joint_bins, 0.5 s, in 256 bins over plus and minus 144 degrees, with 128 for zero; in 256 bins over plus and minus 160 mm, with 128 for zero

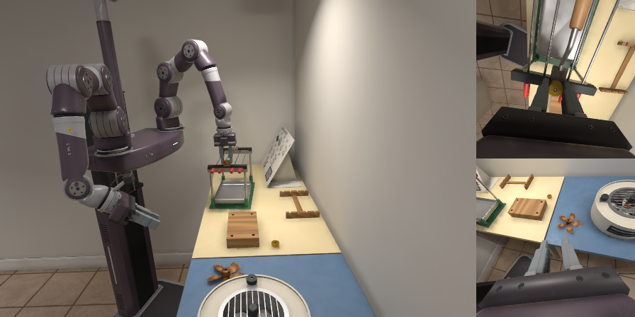R joints 64 23 55 90 -113 -54 -166, 330 -360 218, 58 50 -64, 65 -76 0, 26. L joints -6 12 36 114 -1 17 -67, 353 160 241, 1 1 -100, 96 27 1, 27. Torso joints 855. Base. Camera 836 -962 631, -34 89 -30, 94 34 -5

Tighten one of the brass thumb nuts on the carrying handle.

128 128 128 128 128 128 128 71 128 128 128 128 127 128 119 0 128 128 128 128
